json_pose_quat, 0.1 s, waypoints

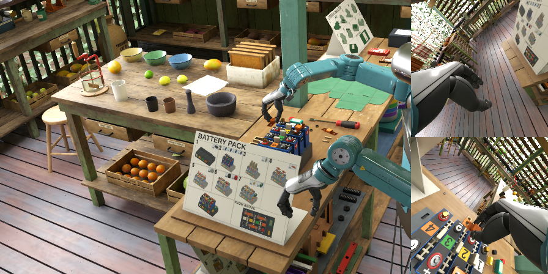R 598 -241 1084, 0 0 -100, 94 -33 0, 15, tips 15 33 124, 21 63 125, 4 63 125. L 450 432 1195, 0 0 -100, -100 -1 0, 43, tips 15 -18 125, 21 -76 126, 5 -76 126. Base. Camera 372 1424 2036, 25 -82 -51, -97 -22 -12
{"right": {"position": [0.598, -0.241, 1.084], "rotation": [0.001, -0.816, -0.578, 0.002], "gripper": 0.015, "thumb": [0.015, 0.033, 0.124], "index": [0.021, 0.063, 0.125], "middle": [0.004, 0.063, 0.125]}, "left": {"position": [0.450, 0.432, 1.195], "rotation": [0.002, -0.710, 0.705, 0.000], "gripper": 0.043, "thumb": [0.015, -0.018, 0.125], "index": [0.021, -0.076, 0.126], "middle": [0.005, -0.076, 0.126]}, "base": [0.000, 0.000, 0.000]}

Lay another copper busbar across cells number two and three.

{"right": {"position": [0.600, -0.241, 1.067], "rotation": [0.002, -0.818, -0.575, 0.001], "gripper": 0.001, "thumb": [0.017, 0.052, 0.117], "index": [0.020, 0.051, 0.121], "middle": [0.004, 0.056, 0.122]}, "left": {"position": [0.449, 0.431, 1.195], "rotation": [0.001, -0.707, 0.708, 0.001]}}
